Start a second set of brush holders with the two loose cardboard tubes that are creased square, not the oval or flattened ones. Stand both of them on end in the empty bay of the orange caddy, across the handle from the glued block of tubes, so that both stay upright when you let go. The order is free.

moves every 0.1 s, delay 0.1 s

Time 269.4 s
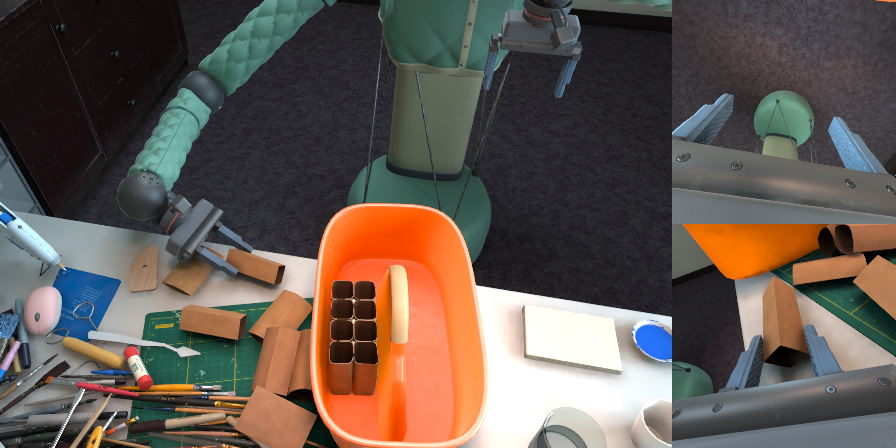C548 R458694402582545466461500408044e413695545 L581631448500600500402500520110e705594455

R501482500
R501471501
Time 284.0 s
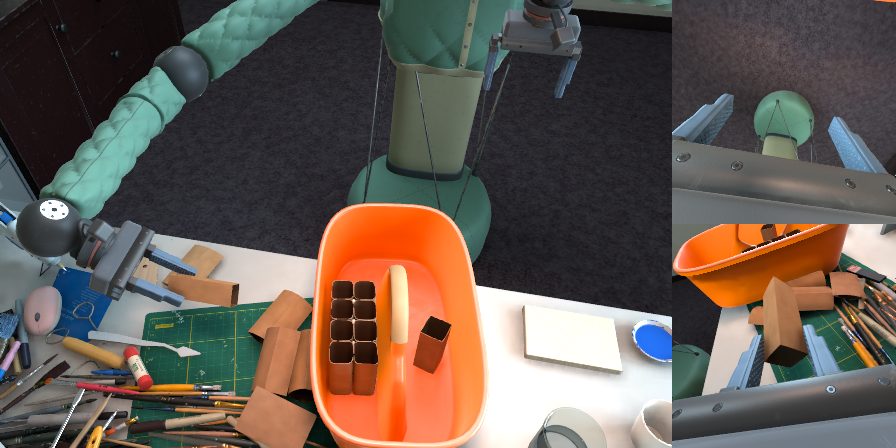C548 R443671371587545483481500402044e416656505 L581631448500600500402500520110e705594455

hold
hold
R508491502500500501500
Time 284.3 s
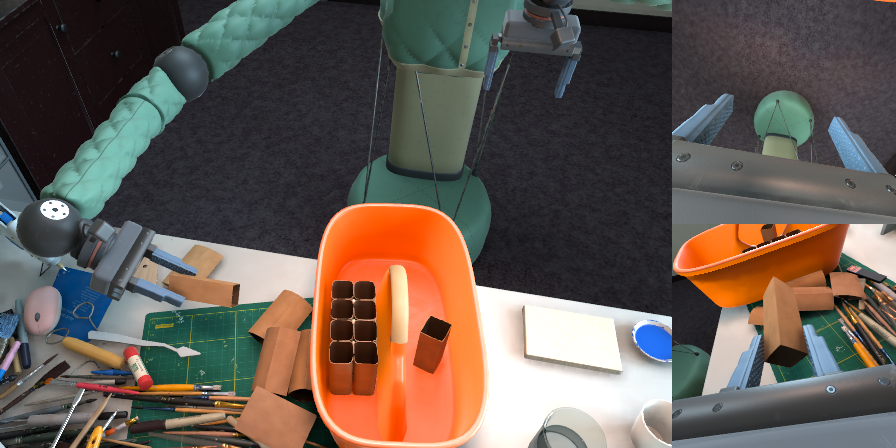C548 R443671371587545483481500402044e416656505 L581631448500600500402500520110e705594455

R516483502500500502500
R522475502499499505500
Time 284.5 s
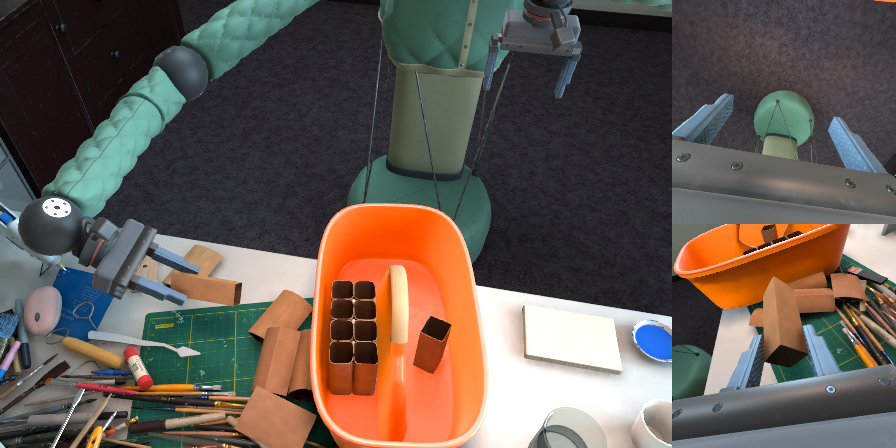C548 R445669371587546483481500402044e416656506 L581631448500600500402500520110e705594455

R525472502499498507500e502484491
R530467502500497512500
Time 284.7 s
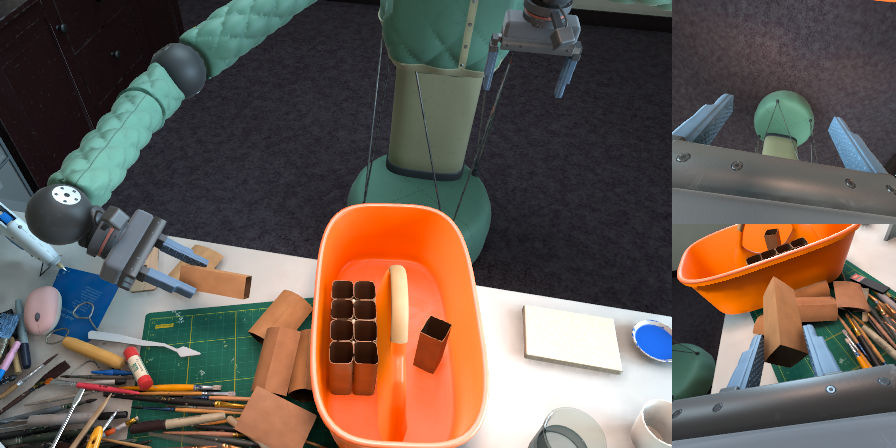C548 R449664371585550484482499402044e415655506 L581631448500600500402500520110e705594455

R533464503500497516500
R535462503500496518500
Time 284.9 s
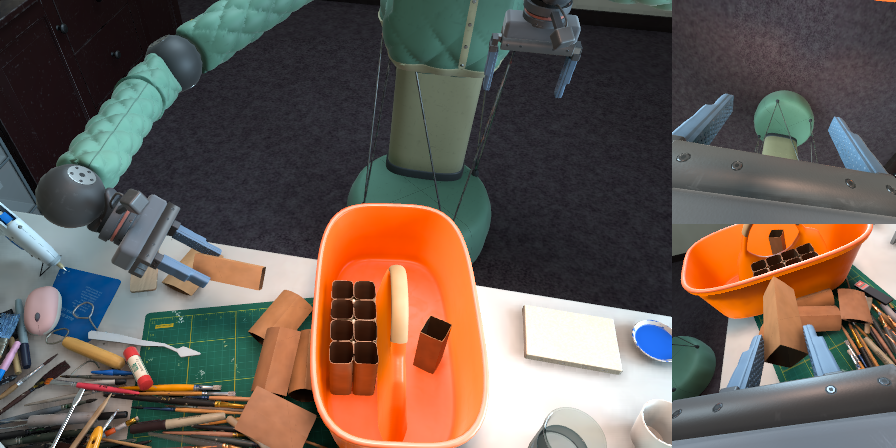C548 R458656372579560486485497401044e414647505 L581631448500600500402500520110e705594455

R536460503499496519500
R536460503499496519500
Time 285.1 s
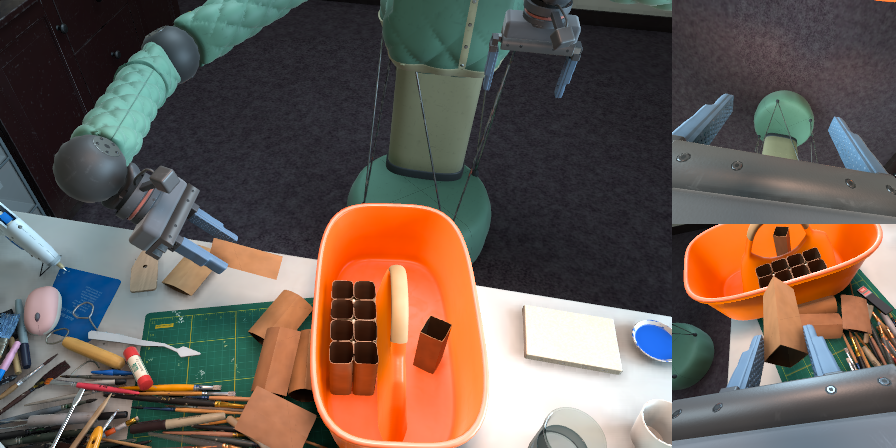C548 R465648372570570488488494401044e415640502 L581631448500600500402500520110e705594455

R536460503500496519500
R536461503500496519500
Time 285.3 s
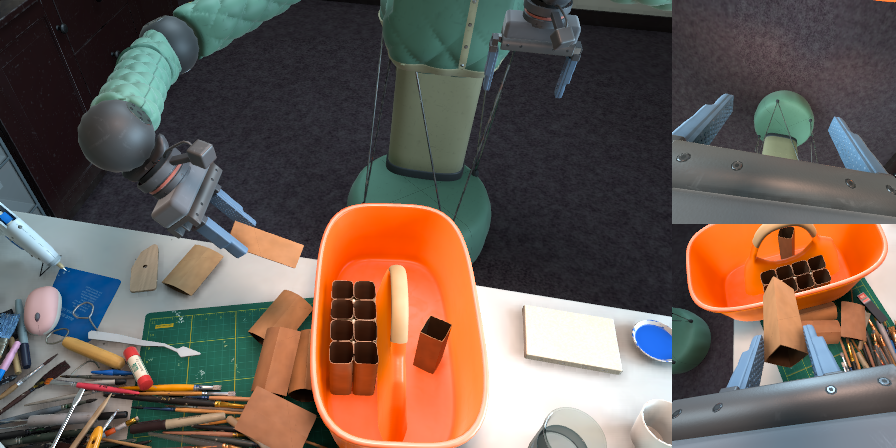C548 R472640373560579490492493401044e417633498 L581631448500600500402500520110e705594455

R538461502500496519500e523461474
R541465503499495519500
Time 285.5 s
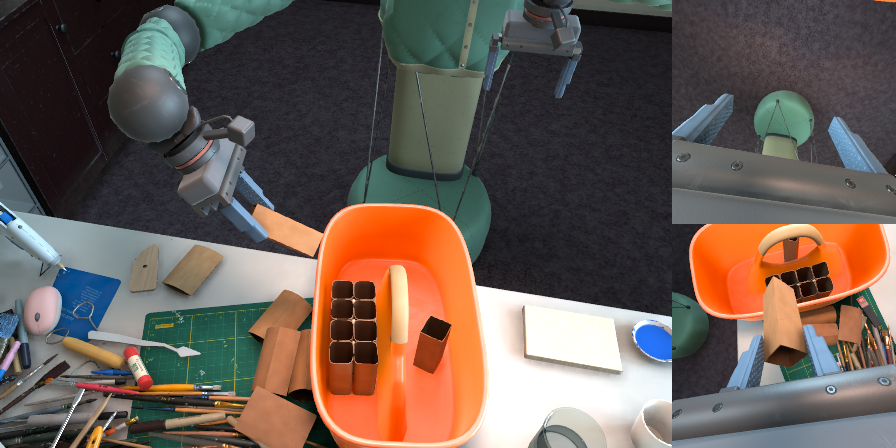C548 R478634373552585491495492400044e419629496 L581631448500600500402500520110e705594455

R543468503499495519500
R546474504500496519500
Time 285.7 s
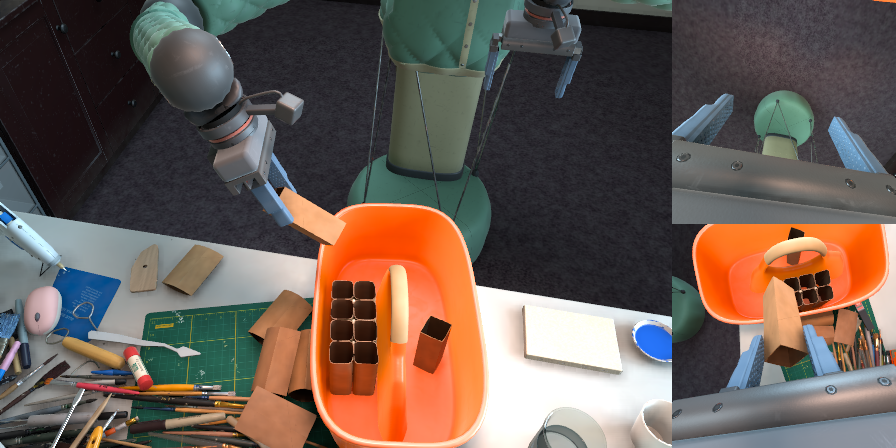C548 R489626374536593492501491400044e425617489 L581631448500600500402500520110e705594455

R548478503500496519500
R550484503500496519500e540472472
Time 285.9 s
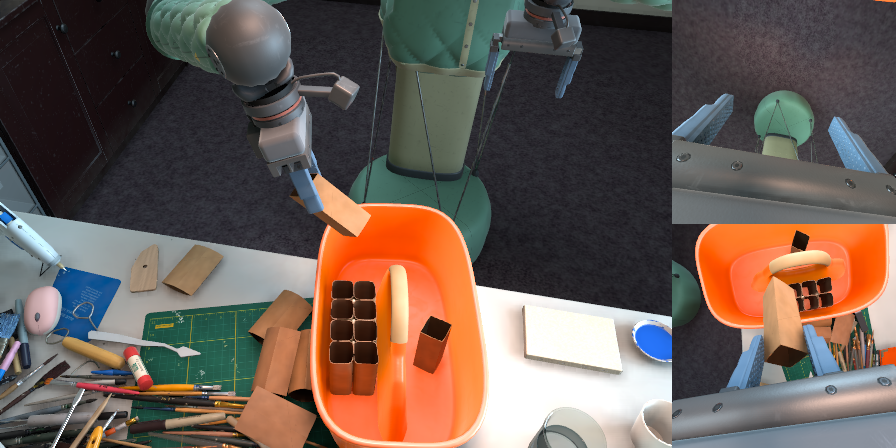C548 R500621374523597493505491400044e432611484 L581631448500600500402500520110e705594455

R549489503499496518500e541474473
R550495504499496518500e543476474
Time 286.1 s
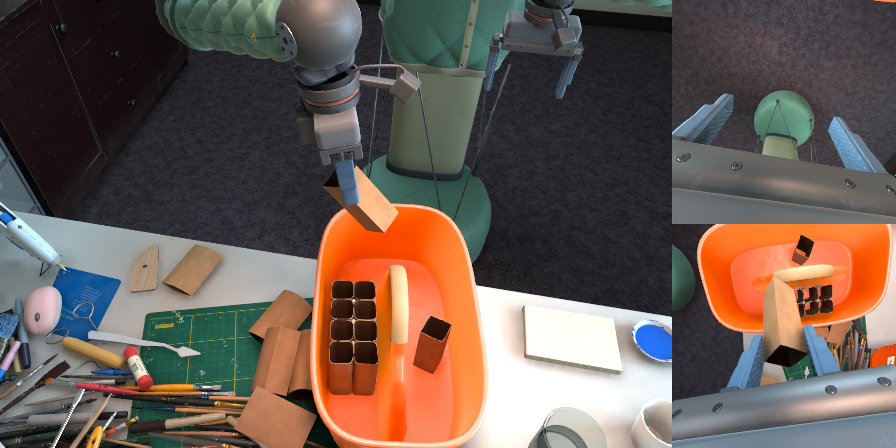C548 R510619374509599493509492401044e439604479 L582631448500600500402500520110e705594455

R550501504499496519500e544470478
R548510503500496519500e546469480
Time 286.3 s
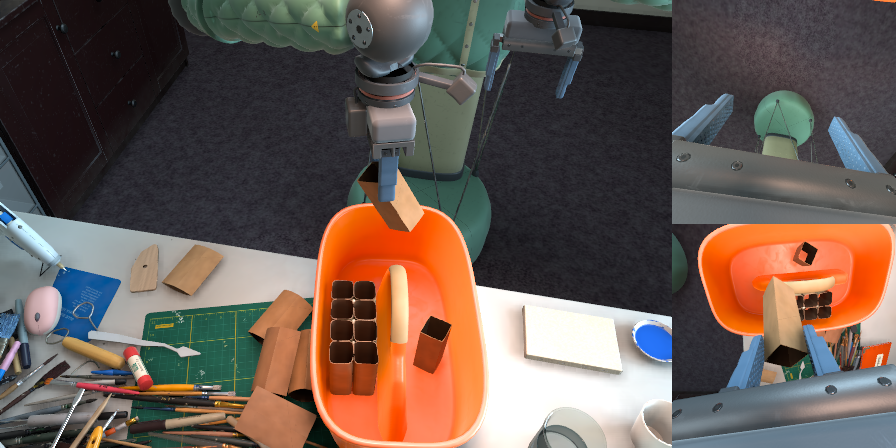C548 R518619375500600493512493401044e443602477 L582631448500600500402500520110e705594455

R545518503500496519500e546471483
R535530503499496518500e541485484
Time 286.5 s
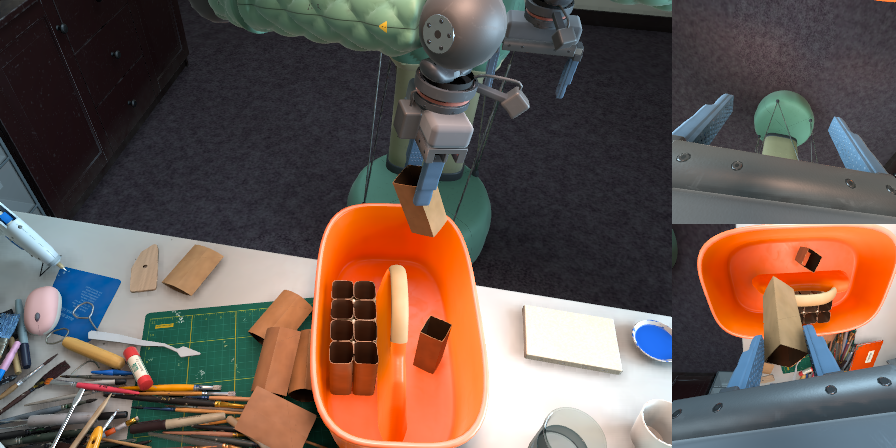C548 R531624375482598493517496401044e457590472 L582631448500600500402500520110e705594455

R525540502499496518500e538491486
R513548501500496516500e533496488
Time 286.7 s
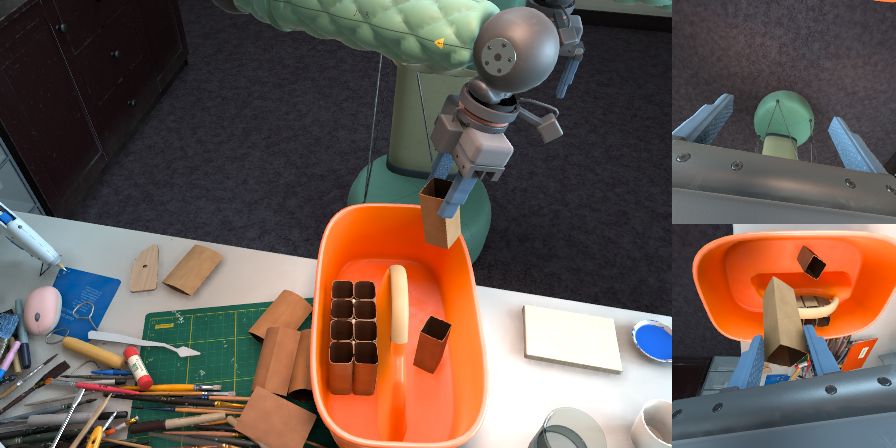C548 R537632375469595491520497402044e463588469 L582631448500600500402500520110e705594455

R506551502500497514500e527507488
R501554502499498509500e516521489
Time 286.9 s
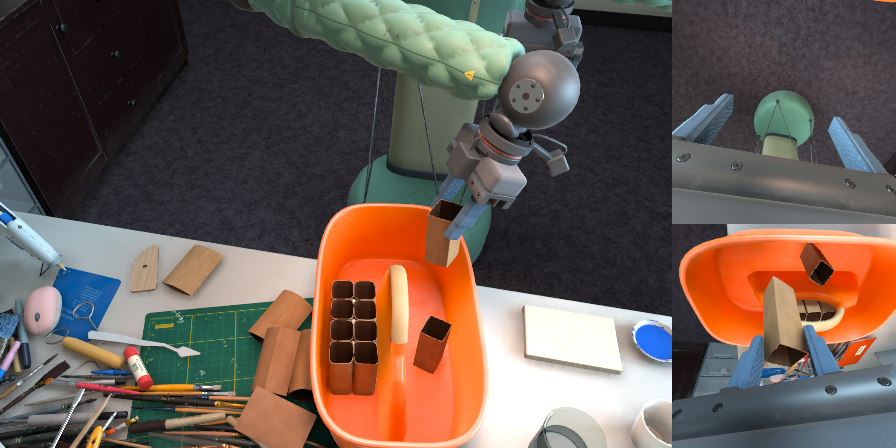C548 R538643375459591490523500403044e468587468 L582631448500600500402500520110e705594455

R500554502500499504500e510529490
R499550501
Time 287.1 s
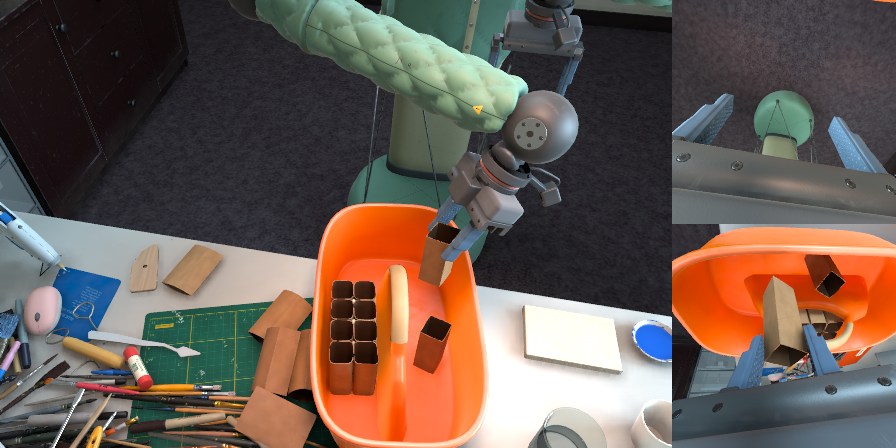C548 R539652375456589490523500403044e469589467 L582631448500600500402500520110e705594455

R499547501
R499539501
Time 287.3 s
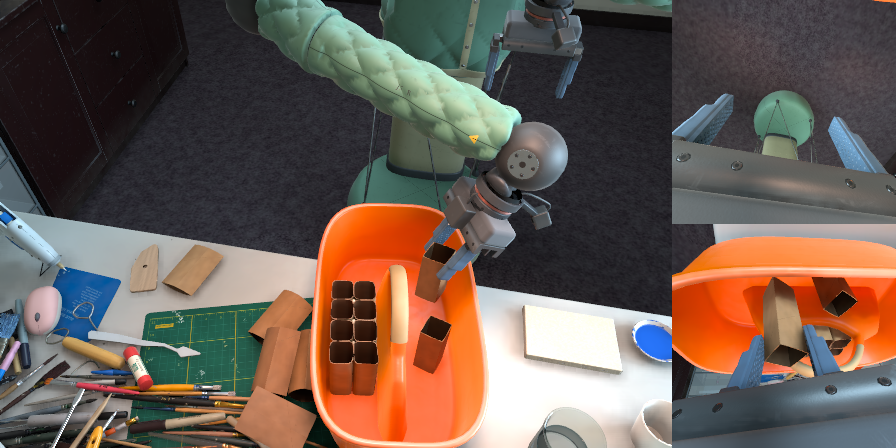C548 R539663375455589490523501403044e469595466 L582631448500600500402500520110e705594455

R500532502e506522495
R500524502
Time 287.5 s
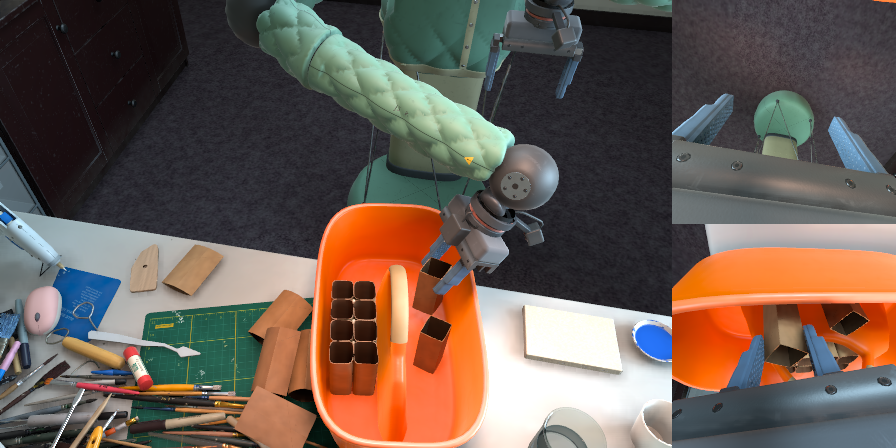C548 R539671375456589490523501403044e469600465 L582631448500600500402500520110e705594455

R500516501
R499511501
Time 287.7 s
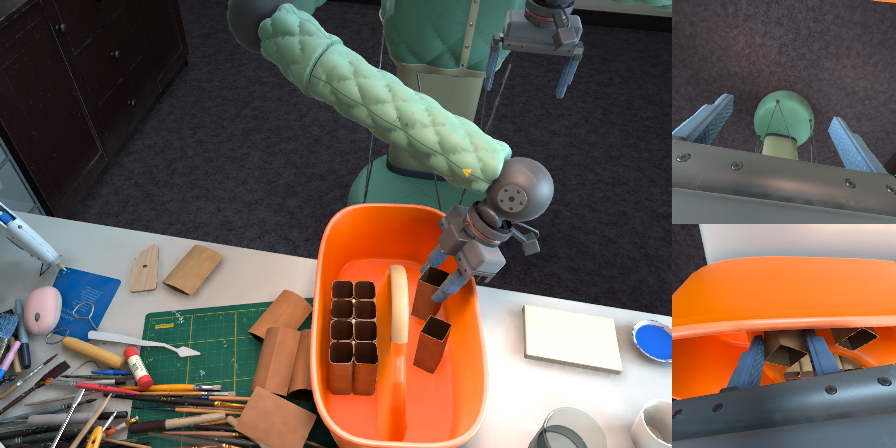C548 R539676375456589490523501403044e470603464 L582631448500600500402500520110e705594455

R499507501
R499502501
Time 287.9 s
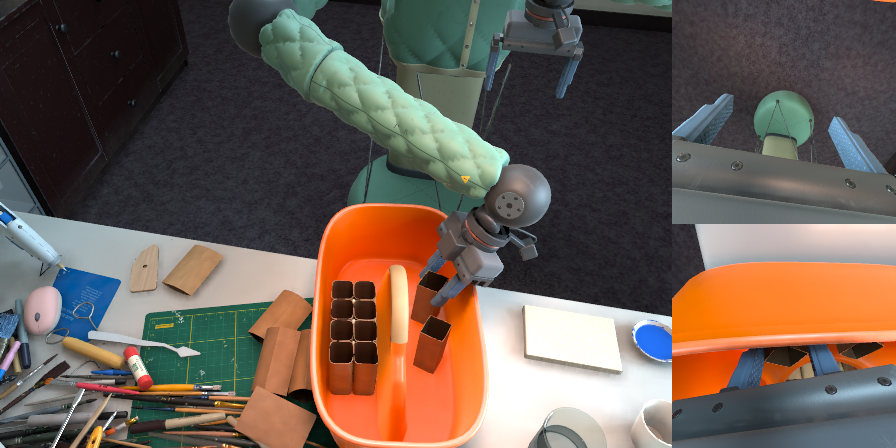C548 R539679375456589490523501403044e470605464 L582631448500600500402500520110e705594455

hold
hold
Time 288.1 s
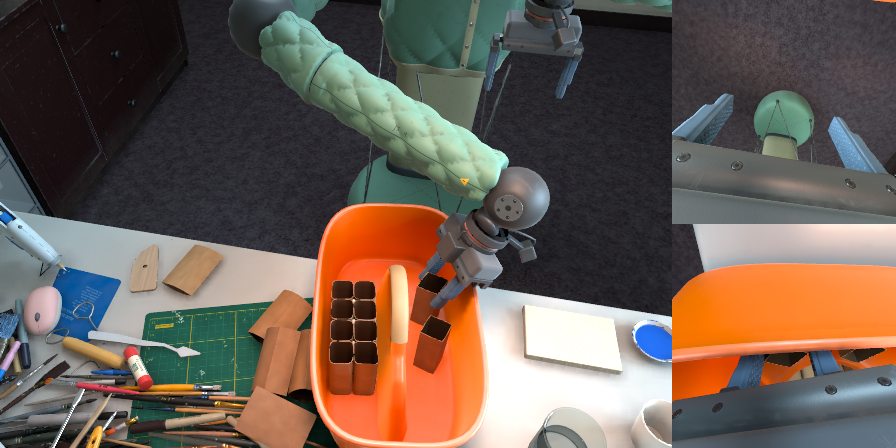C548 R539679375456589490523501403044e470605464 L582631448500600500402500520110e705594455

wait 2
R498499501
hold
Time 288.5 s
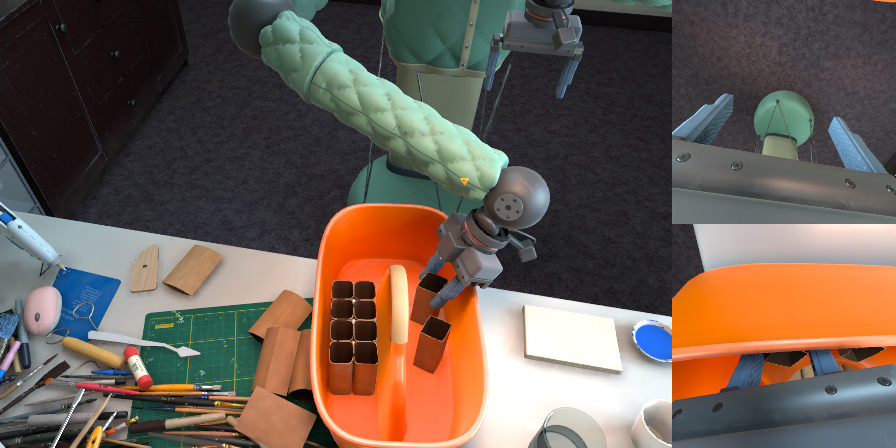C548 R539679375456589490523501403044e470605464 L582631448500600500402500520110e705594455

R498498502
hold
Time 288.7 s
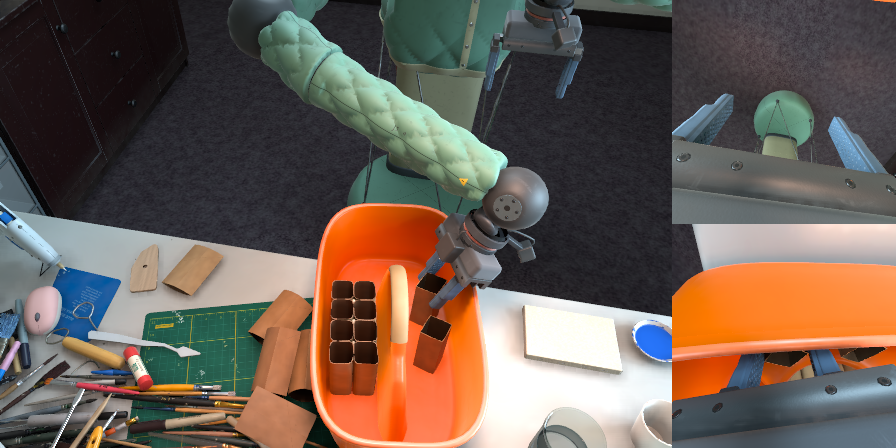C548 R538679375456589490523501403044e470605464 L582631448500600500402500520110e705594455

hold
hold
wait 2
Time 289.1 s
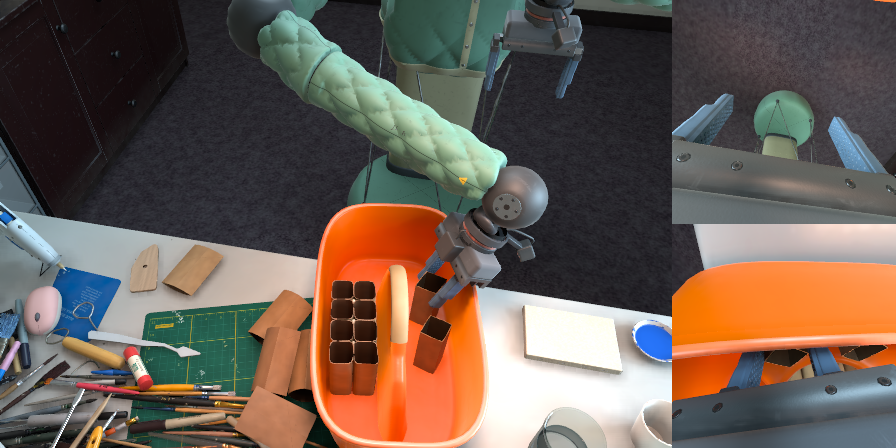C548 R538679375456589490523501403044e469605464 L582631448500600500402500520110e705594455

hold
hold
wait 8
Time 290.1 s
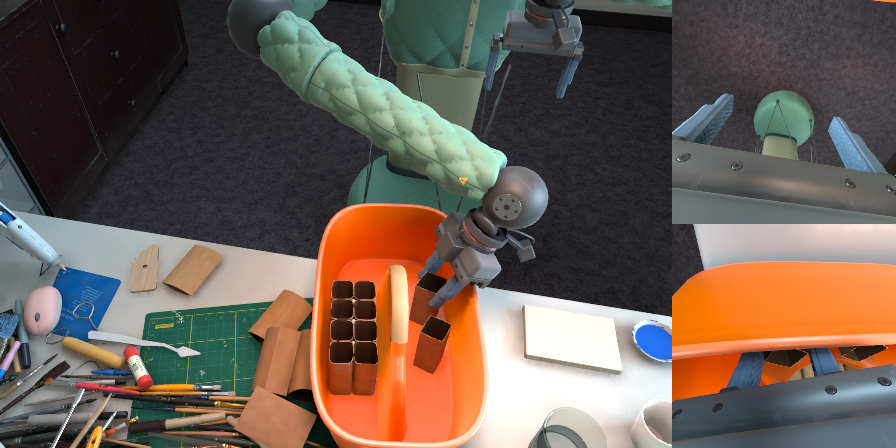C548 R538679375456589490523501403044e469605464 L582631448500600500402500520110e705594455

R499499501499500500521
hold
hold
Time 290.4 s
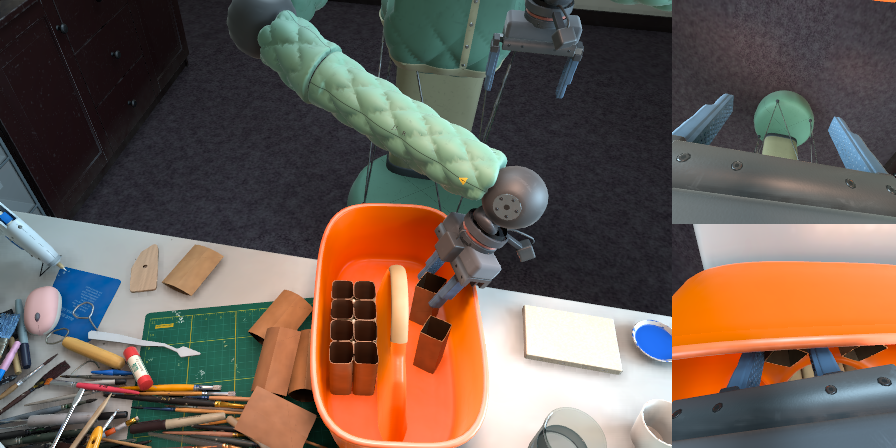C548 R538679375456589490523500403051e469605464 L582631448500600500402500520110e705594455

hold
R500494501
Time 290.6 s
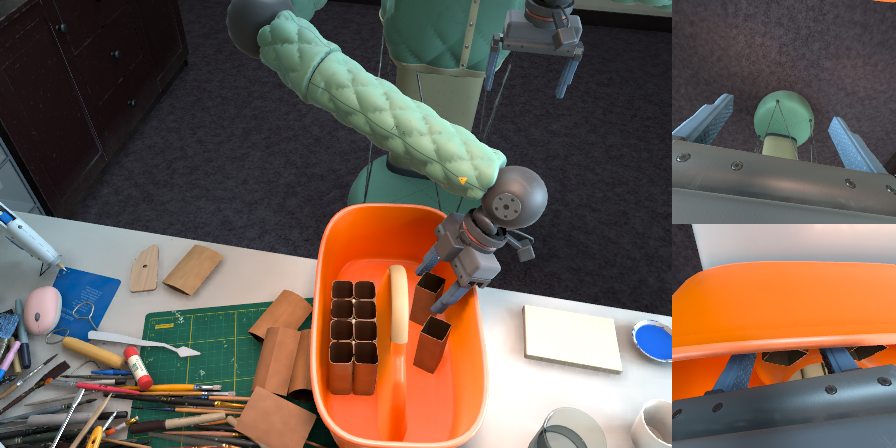C548 R538679375456589489523500403065e469605464 L582631448500600500402500520110e705594455

R500485501
R499473501e507491498
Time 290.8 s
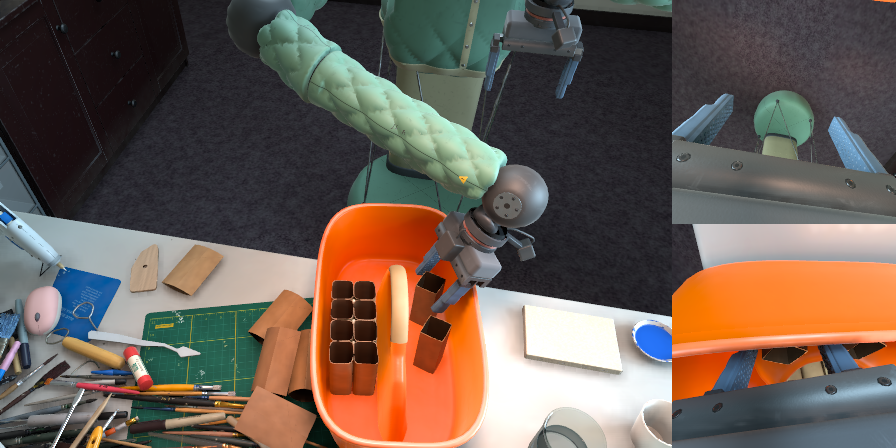C548 R538678375456589489523500403065e469605464 L582631448500600500402500520110e705594455

R499463501e504485501
R500455502e505483501
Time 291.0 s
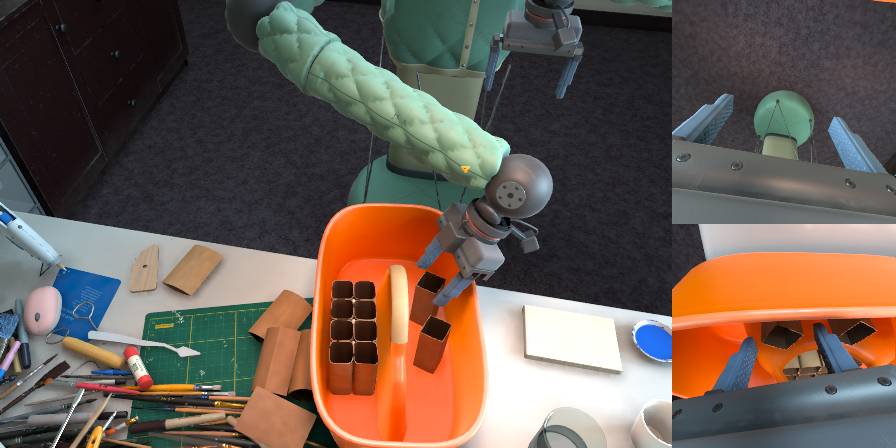C548 R538672375455589489523500403065e469602465 L582631448500600500402500520110e705594455

R500450502e506481501
R499451501e507482501
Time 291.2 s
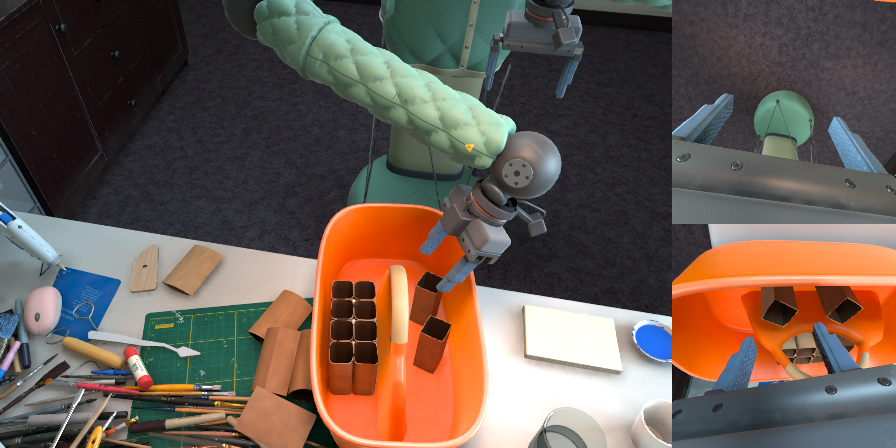C548 R538659376456589489524500403065e469594466 L582631448500600500402500520110e705594455

R499457501e508485500
R499465501e508490499
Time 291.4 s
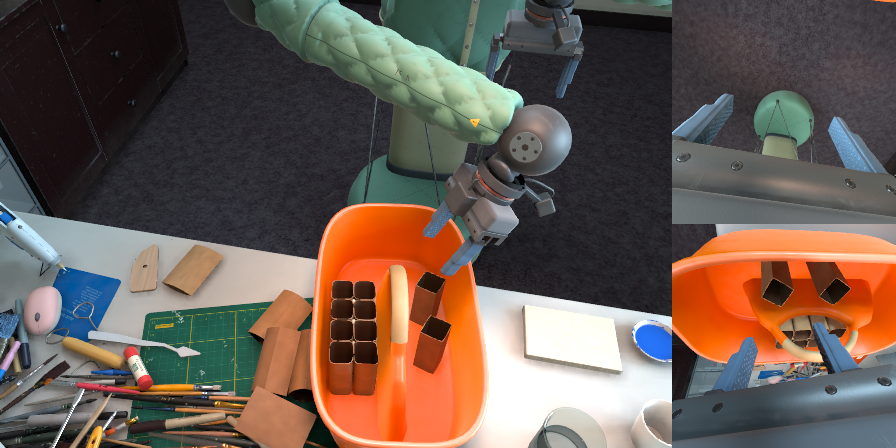C548 R538650375456589489523500403065e469590467 L582631448500600500402500520110e705594455

R500472501e508492499
R499479501
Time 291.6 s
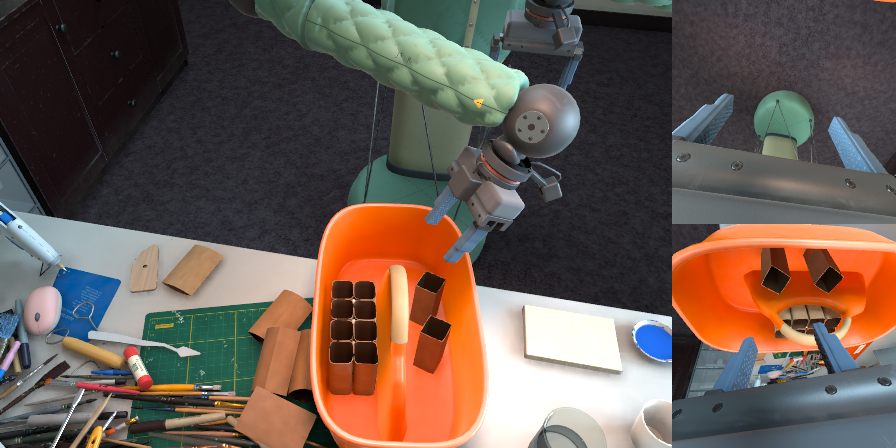C548 R538644375456589489523500403065e469587467 L582631448500600500402500520110e705594455

R499489502
hold
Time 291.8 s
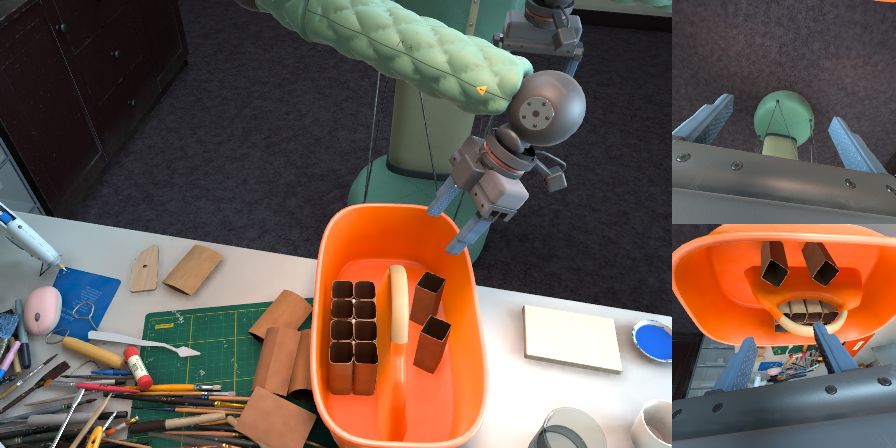C548 R538642375456589489523500403065e469586468 L582631448500600500402500520110e705594455

hold
hold
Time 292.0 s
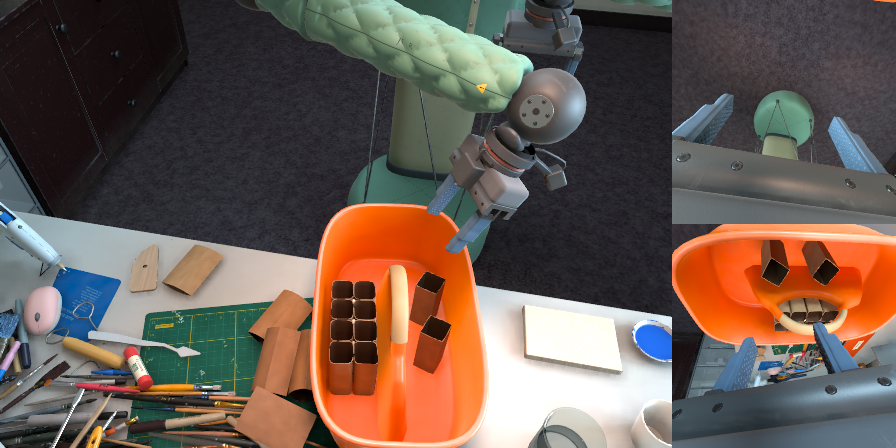C548 R538642375456589489523500403065e469586468 L582631448500600500402500520110e705594455

hold
hold
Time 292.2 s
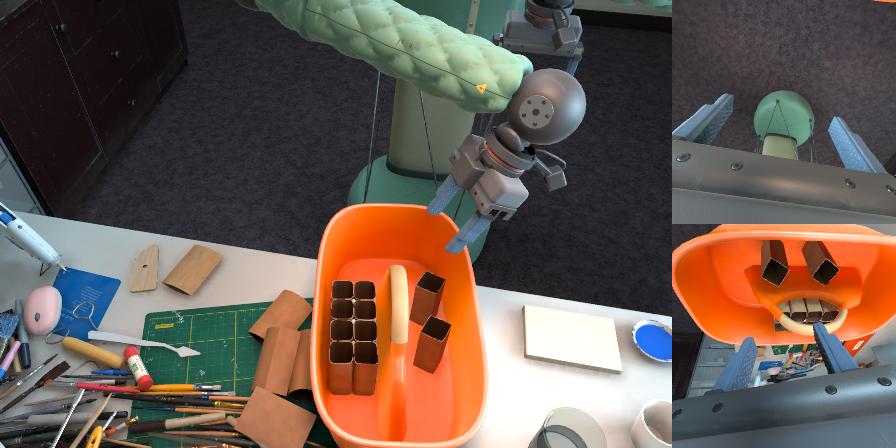C548 R538642375456589489523500403065e469586468 L582631448500600500402500520110e705594455

hold
hold
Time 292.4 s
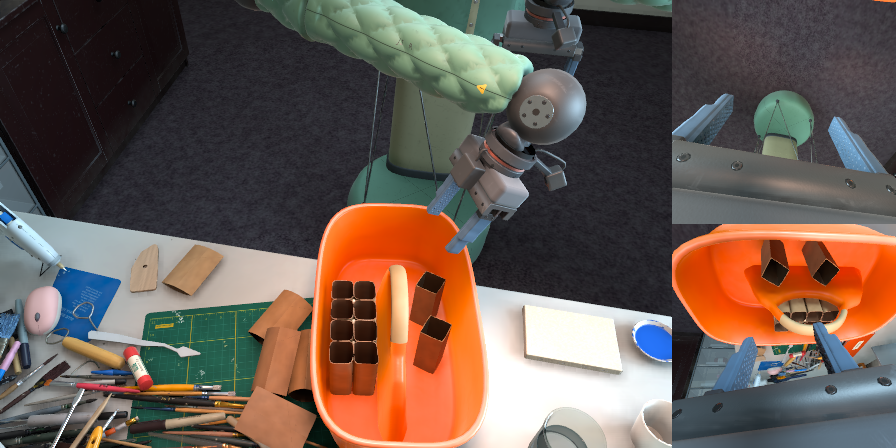C548 R538642375456589489523500403065e469586468 L582631448500600500402500520110e705594455

hold
hold
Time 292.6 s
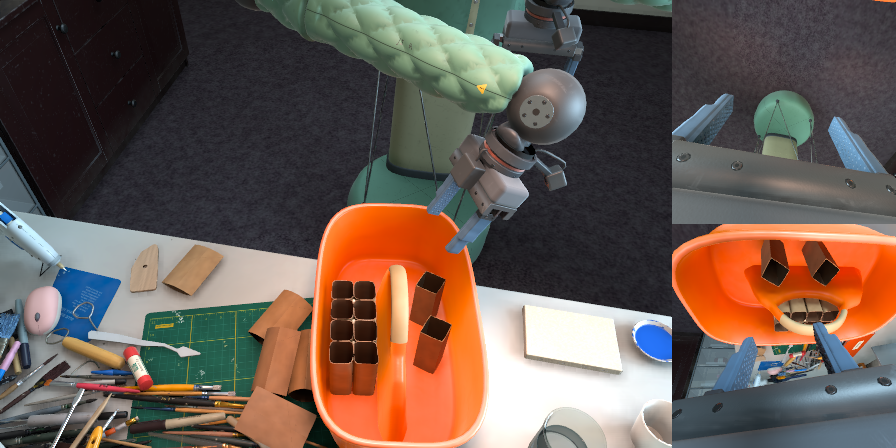C548 R538642375456589489523500403065e469586468 L582631448500600500402500520110e705594455

done
